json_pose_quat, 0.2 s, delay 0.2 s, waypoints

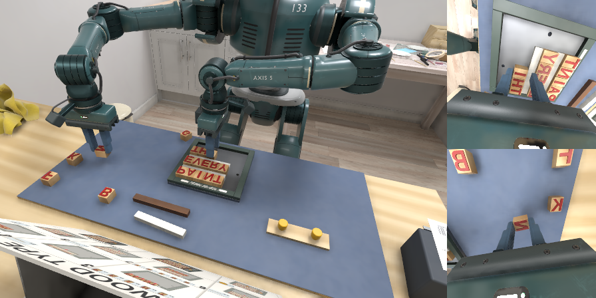R 495 -366 842, 0 -1 -100, 17 -99 1, 29. L 392 -86 839, 0 0 -100, 100 1 0, 37. Base. Camera 894 75 1248, -76 -20 -61, -29 96 5
{"right": {"position": [0.495, -0.366, 0.842], "rotation": [0.006, 0.997, 0.083, -0.001], "gripper": 0.029}, "left": {"position": [0.392, -0.086, 0.839], "rotation": [0.001, 0.705, 0.709, 0.001], "gripper": 0.037}, "base": [0.000, 0.000, 0.000]}

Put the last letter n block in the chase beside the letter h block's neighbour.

{"right": {"position": [0.468, -0.290, 0.866], "rotation": [0.004, 0.967, 0.254, -0.003], "gripper": 0.022}, "left": {"position": [0.434, -0.016, 0.856], "rotation": [0.001, 0.708, 0.706, 0.000], "gripper": 0.032}, "base": [0.000, -0.001, -0.001]}
